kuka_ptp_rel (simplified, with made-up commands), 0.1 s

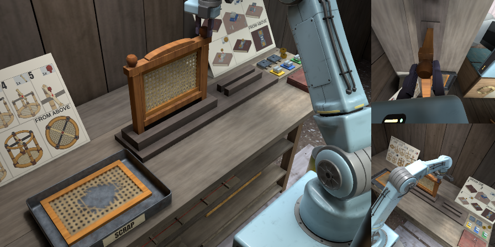R joints 18 34 7 72 -29 88 -143, 624 -132 307, 0 2 -100, -96 -28 -1, 29. Torso joints 524. Base. Camera -98 618 779, 58 -52 -63, -67 -74 0

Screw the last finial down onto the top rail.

PTP_REL {A1 -1.72, A2 -0.09, A3 -2.46, A4 0.21, A5 1.50, A6 -0.48, A7 11.04}
GRIP(0.0)
